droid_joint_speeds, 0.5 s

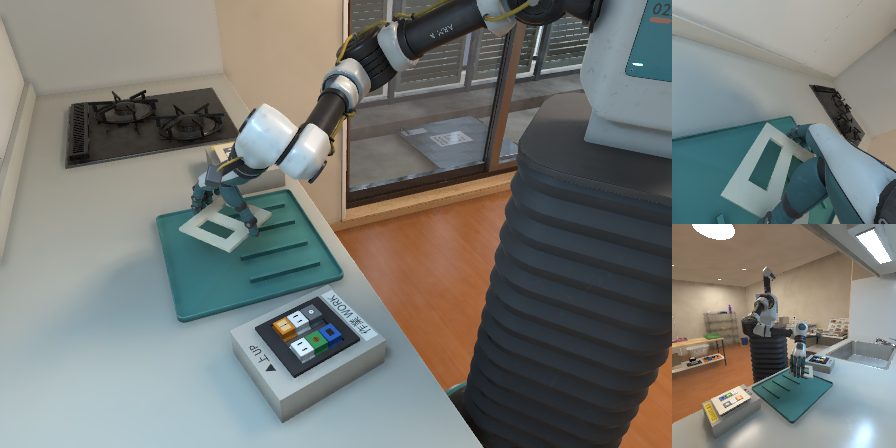R joints -16 61 103 22 -93 105, 307 -596 99, -5 -2 -100, -3 -100 2, 96, tips 15 -18 120, 21 112 121, 4 112 123, -12 112 119, -28 103 103. Torso joints 439. Base. Camera 859 -47 616, -71 -41 -57, -50 87 0

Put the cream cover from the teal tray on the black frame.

[0.08, -0.36, 0.27, -0.40, 0.09, -0.57, 0.00, -0.002, -0.002, -0.001, 0.000, 0.000, 0.000, 0.000, 0.000, 0.000, 0.002, -0.002, 0.000, 0.000, 0.000, 0.000, 0.000, 0.000, 0.000, 0.000]
